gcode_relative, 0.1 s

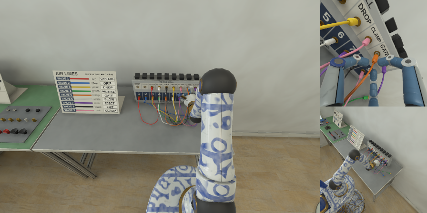R 678 -40 1008, 98 -1 -21, 9 -87 48, 23, tips 0 -20 132, 16 9 132, -18 10 133. Base. Head 0 48. Camera 19 151 1595, 67 0 -74, 0 -100 0

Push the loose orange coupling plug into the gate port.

G91 G1 X0.0 Y0.0 Z0.0 A0.0 B0.0 C0.0 S21.2
M100 (middle) 1.7 -0.8 -0.3
